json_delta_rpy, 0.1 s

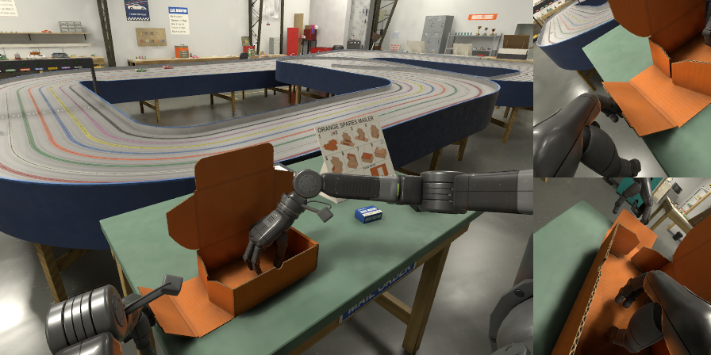R 530 -28 19, 2 4 -100, 21 98 4, 36, tips 15 21 124, 24 72 126, 6 72 125, -10 40 66, -22 39 60. L 504 272 25, -6 -24 -97, -97 23 0, 68, tips 15 -7 124, 23 -89 125, 6 -89 125, -9 -40 66, -22 -39 59. Base. Camera 64 376 534, 69 -59 -42, -65 -76 1

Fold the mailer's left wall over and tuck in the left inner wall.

{"right": {"grip": 0.21}, "left": {"position": {"x": 0.9, "y": -5.9, "z": 9.7}, "rotation": {"roll": 0.2, "pitch": -0.4, "yaw": -2.1}, "grip": 0.72}}
